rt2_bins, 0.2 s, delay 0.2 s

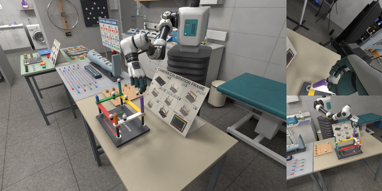R 653 -125 1088, 0 0 -100, 71 71 0, 18, tips 15 29 125, 24 62 125, 6 62 126, -10 41 62, -21 40 56. Base. Camera 1278 182 1466, -77 -37 -52, -41 91 -4

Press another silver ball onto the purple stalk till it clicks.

0 128 128 127 128 128 128 248 129 130 128 128 127 128 128 128 128 128 128 128 128 128 128 128 128 128
